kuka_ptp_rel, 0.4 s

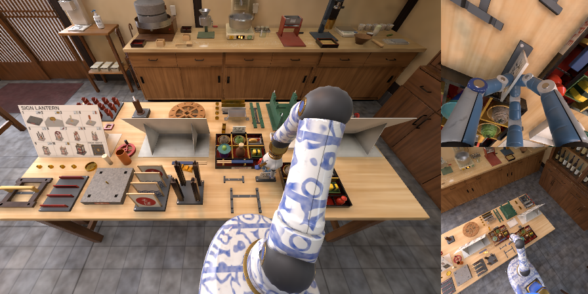R joints 18 41 4 114 -8 25 -6, 464 -105 70, 0 -1 -100, 100 -3 0, 0, tips 0 -10 146, 5 4 145, -5 4 145. Torso joints 587. Base. Camera 17 149 826, 63 -2 -77, -3 -100 0

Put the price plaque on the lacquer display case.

PTP_REL {A1 0.08, A2 -0.57, A3 0.10, A4 0.11, A5 0.06, A6 0.45, A7 -0.06}
GRIP(40.0)
SET_thumb({thumb_x 0.0, thumb_y 1.2, thumb_z -1.6})
SET_index({index_x -1.7, index_y -0.8, index_z -3.2})
SET_middle({middle_x 1.4, middle_y -0.9, middle_z -2.9})
